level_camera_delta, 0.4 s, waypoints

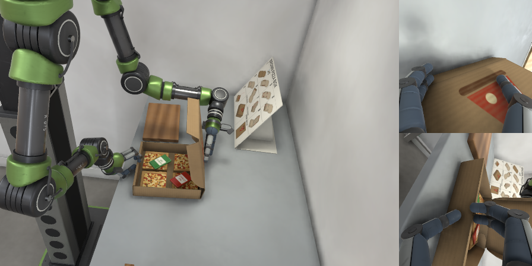R -157 967 942, 68 46 57, 36 -89 30, 16, tips 0 -16 130, 12 15 130, -12 19 131. L 118 928 973, -10 87 -49, -14 -50 -86, 118, tips 0 68 145, 12 -67 147, -12 -67 147. Base. Camera 1828, 6 64 76, 100 -9 0

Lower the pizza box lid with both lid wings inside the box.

R501504500499500500484t500506497i500497499m500496498 L477500499499509484501t500501500i500500499m500500500 B500500500
